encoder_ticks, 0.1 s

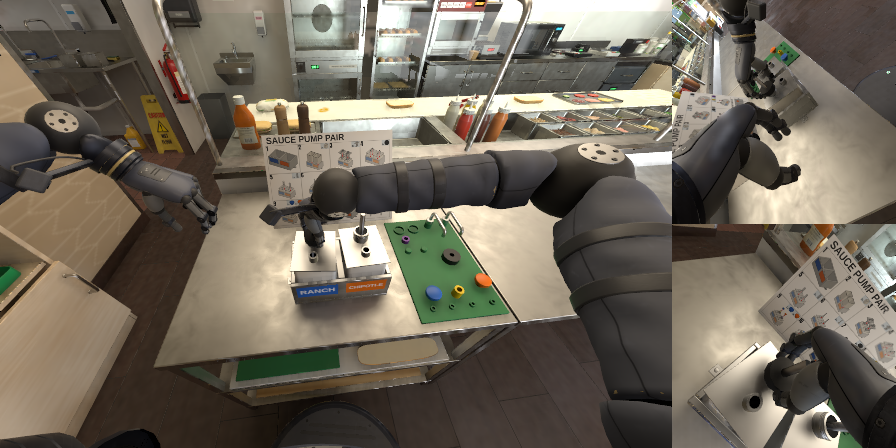R joints 99 15 -98 107 61 -69 75, 492 79 162, 0 0 -100, 90 44 0, 41, tips 8 19 124, 25 74 125, 7 77 125, -10 42 56, -22 42 51. L joints 98 76 -85 102 126 -82 -57, 441 322 232, -1 0 -100, -10 100 0, 44, tips 15 -17 124, 23 -76 126, 6 -77 125, -10 -40 66, -21 -39 59. Torso joints 648. Base. Camera 132 5 562, 71 4 -71, 6 -100 0
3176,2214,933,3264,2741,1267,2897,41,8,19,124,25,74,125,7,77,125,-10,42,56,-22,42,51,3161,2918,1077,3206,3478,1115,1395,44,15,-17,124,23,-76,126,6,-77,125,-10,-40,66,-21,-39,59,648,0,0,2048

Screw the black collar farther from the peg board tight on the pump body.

3179,2216,934,3262,2747,1265,2889,27,7,19,124,26,74,125,7,76,125,-10,42,56,-22,41,52,3161,2917,1077,3207,3478,1115,1397,44,15,-17,124,23,-76,126,6,-77,125,-10,-40,65,-21,-39,59,648,0,0,2048
